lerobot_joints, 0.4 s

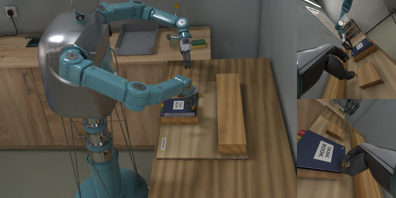R joints 79 26 -99 82 84 -36 -9, 507 -37 937, 0 -1 -100, 43 90 -1, 13, tips 14 30 125, 25 57 126, 7 59 126. L joints 61 59 -72 85 132 -54 -79, 474 235 1002, 7 -33 -94, -19 92 -34, 45, tips 15 -18 124, 24 -79 126, 6 -78 125. Torso joints 401. Base. Camera 599 -1634 2138, -15 80 -58, 99 11 -10
{"right_j1.pos": 78.5, "right_j2.pos": 26.0, "right_j3.pos": -99.4, "right_j4.pos": 81.7, "right_j5.pos": 83.8, "right_j6.pos": -36.2, "right_j7.pos": -9.0, "right_grip.pos": 14, "right_thumb_x.pos": 14.3, "right_thumb_y.pos": 29.6, "right_thumb_z.pos": 124.8, "right_index_x.pos": 24.9, "right_index_y.pos": 57.0, "right_index_z.pos": 126.2, "right_middle_x.pos": 6.8, "right_middle_y.pos": 58.8, "right_middle_z.pos": 125.6, "left_j1.pos": 61.3, "left_j2.pos": 59.2, "left_j3.pos": -72.0, "left_j4.pos": 84.7, "left_j5.pos": 132.0, "left_j6.pos": -53.5, "left_j7.pos": -79.3, "left_grip.pos": 47, "left_thumb_x.pos": 14.8, "left_thumb_y.pos": -18.5, "left_thumb_z.pos": 124.4, "left_index_x.pos": 23.8, "left_index_y.pos": -78.8, "left_index_z.pos": 125.7, "left_middle_x.pos": 6.2, "left_middle_y.pos": -78.4, "left_middle_z.pos": 125.2, "t1.pos": 400.6, "forward.pos": 0.0, "left.pos": 0.0, "turn_left.pos": 0.0}

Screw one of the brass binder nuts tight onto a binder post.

{"right_j1.pos": 73.5, "right_j2.pos": 25.6, "right_j3.pos": -95.0, "right_j4.pos": 93.4, "right_j5.pos": 40.1, "right_j6.pos": -53.4, "right_j7.pos": 56.4, "right_grip.pos": 0, "right_thumb_x.pos": 16.0, "right_thumb_y.pos": 44.6, "right_thumb_z.pos": 120.8, "right_index_x.pos": 22.1, "right_index_y.pos": 47.0, "right_index_z.pos": 122.7, "right_middle_x.pos": 6.5, "right_middle_y.pos": 53.3, "right_middle_z.pos": 123.4, "left_j1.pos": 61.4, "left_j2.pos": 59.2, "left_j3.pos": -72.0, "left_j4.pos": 84.7, "left_j5.pos": 131.9, "left_j6.pos": -53.5, "left_j7.pos": -79.2, "left_grip.pos": 23, "left_thumb_x.pos": 15.8, "left_thumb_y.pos": -37.4, "left_thumb_z.pos": 121.5, "left_index_x.pos": 22.8, "left_index_y.pos": -63.1, "left_index_z.pos": 123.8, "left_middle_x.pos": 6.2, "left_middle_y.pos": -64.1, "left_middle_z.pos": 123.3, "t1.pos": 400.4, "forward.pos": 0.0, "left.pos": 0.0, "turn_left.pos": 0.0}
